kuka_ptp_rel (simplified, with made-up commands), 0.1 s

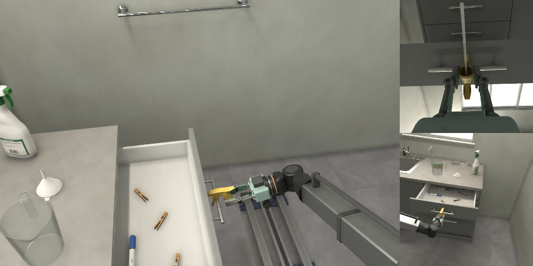R joints 84 68 182 167 79 -77 -109, 350 -755 35, 97 -3 -25, 3 100 0, 28. Torso joints 668. Camera 564 -11 963, -12 -76 -64, -98 18 -2

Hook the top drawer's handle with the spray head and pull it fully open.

PTP_REL {A1 1.76, A2 -0.03, A3 -0.5, A4 -0.5, A5 -0.60, A6 -1.59, A7 -0.39}
GRIP(0.0)
